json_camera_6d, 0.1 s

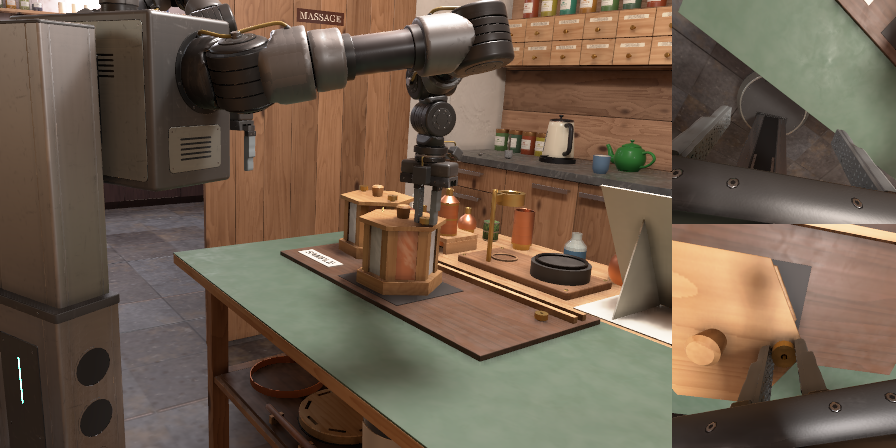R 190 -13 1265, -3 97 23, 82 16 -55, 24. L -238 -135 1306, -4 97 23, 85 15 -50, 110. Base. Camera 1252, 3 -97 -23
{"right": {"position": [0.190, -0.013, 1.265], "rotation": [0.570, -0.172, 0.803, 0.821, 0.158, -0.549], "gripper": 0.024}, "left": {"position": [-0.238, -0.135, 1.306], "rotation": [0.523, -0.177, 0.834, 0.852, 0.149, -0.502], "gripper": 0.110}, "base": [0.000, 0.000, 0.000]}

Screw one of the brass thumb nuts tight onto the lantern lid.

{"right": {"position": [0.190, -0.015, 1.264], "rotation": [0.576, -0.170, 0.799, 0.816, 0.160, -0.555], "gripper": 0.042}, "left": {"position": [-0.238, -0.135, 1.306], "rotation": [0.523, -0.178, 0.834, 0.852, 0.149, -0.502], "gripper": 0.110}, "base": [0.000, 0.000, 0.000]}
